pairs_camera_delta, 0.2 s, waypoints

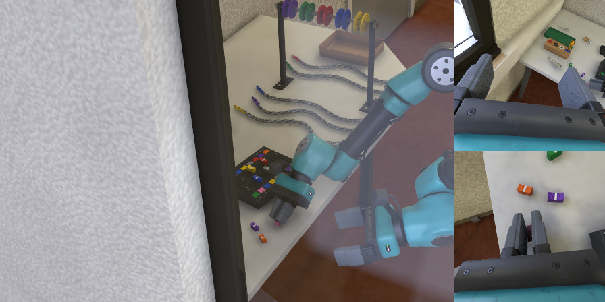R 132 167 1859, -49 86 -15, -74 -33 59, 11. L 222 167 1406, -93 19 31, 14 -59 79, 94. Camera 1261, -8 -81 -58

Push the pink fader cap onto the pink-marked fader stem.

R: position x=-6 y=-18 z=-7 rotation rx=+2.4 ry=+6.1 rz=+1.5 grip=-11 | L: position x=+0 y=+0 z=+0
